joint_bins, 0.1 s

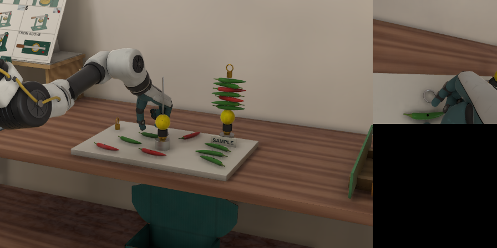R joints 27 16 75 6 -63 33, 598 -373 875, 12 19 -97, 84 -54 0, 16, tips 15 25 124, 15 69 125, 6 44 74, -10 40 66, -22 39 59. Torso joints 401. Base. Camera -836 -1057 1380, 88 36 -30, 38 -92 2

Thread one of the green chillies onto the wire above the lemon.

128 128 127 127 129 129 44 128 128 128 128 128 128 128 128 128 128 128 128 128 128 128 128 128 128 128
